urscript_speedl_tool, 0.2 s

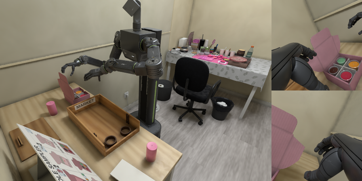R -560 499 1118, -26 75 -61, -65 -60 -46, 49, tips 13 9 104, 17 69 105, 4 71 105, -10 71 102, -23 71 92. L -302 463 943, -40 88 24, 90 33 29, 81, tips 13 11 103, 18 -88 104, 3 -89 105, -10 -90 102, -23 -86 87. Base. Camera 682, 1 51 86, 100 -1 0

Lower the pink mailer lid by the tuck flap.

speedl(in_tool([-0.040, 0.171, 0.199, 0.00, 0.00, 0.00]), a=5) # right
rq_move(113) # right
set_thumb([0.000, -0.008, 0.001]) # right
set_index([0.000, -0.002, 0.000]) # right
set_middle([0.000, -0.006, 0.000]) # right
set_ring([0.000, 0.000, 0.000]) # right
set_little([0.000, 0.000, 0.000]) # right
speedl(in_tool([0.026, -0.171, 0.071, 0.79, -0.01, 0.36]), a=5) # left
rq_move(0) # left
set_thumb([0.000, 0.000, 0.000]) # left
set_index([0.000, 0.000, 0.000]) # left
set_middle([0.000, 0.000, 0.000]) # left
set_ring([0.000, 0.000, 0.000]) # left
set_little([0.000, 0.000, 0.000]) # left
set_base([0.000, 0.000, 0.00])
